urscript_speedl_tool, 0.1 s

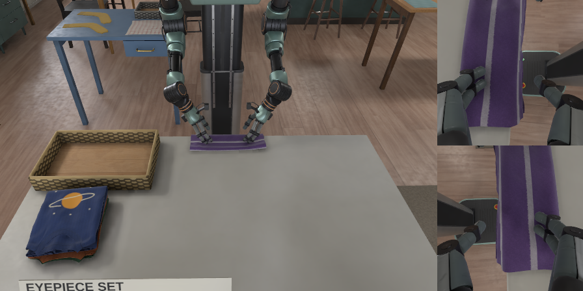R -47 853 1052, 53 85 -5, 3 -8 -100, 79, tips 0 -49 145, 12 47 147, -12 47 146. L 123 853 1058, -52 85 -8, -3 8 100, 79, tips 0 49 145, 12 -47 147, -12 -47 147. Base. Camera 872, 0 66 75, 100 0 0

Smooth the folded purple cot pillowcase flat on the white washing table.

speedl(in_tool([0.000, 0.000, 0.000, 0.00, 0.00, 0.00]), a=5) # right
rq_move(98) # right
set_thumb([0.000, 0.000, 0.000]) # right
set_index([0.000, 0.000, 0.000]) # right
set_middle([0.000, 0.000, 0.000]) # right
speedl(in_tool([0.000, 0.000, 0.000, 0.00, 0.00, 0.00]), a=5) # left
rq_move(98) # left
set_thumb([0.000, 0.000, 0.000]) # left
set_index([0.000, 0.000, 0.000]) # left
set_middle([0.000, 0.000, 0.000]) # left
set_base([0.000, 0.000, 0.00])
